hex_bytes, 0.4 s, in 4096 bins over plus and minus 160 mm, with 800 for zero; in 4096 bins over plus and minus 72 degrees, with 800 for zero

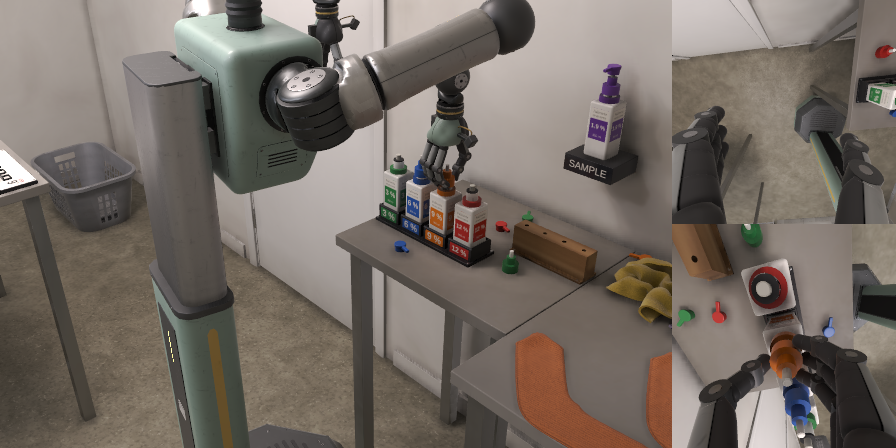R 230 698 1473, 0 100 0, -86 0 -50, 31, tips 0 -23 145, 23 18 146, 0 26 147, -23 19 146. L -36 563 1848, 0 100 0, 48 0 -88, 126, tips 0 76 145, 23 -74 147, 0 -74 147, -23 -74 147. Base. Camera 1720, -2 48 88, 100 3 0

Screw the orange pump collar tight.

80D805804804800D32DEA8007E87FC80080080080080C7FE800813800800800800800800800000800800800800800800800800800800800800800800800
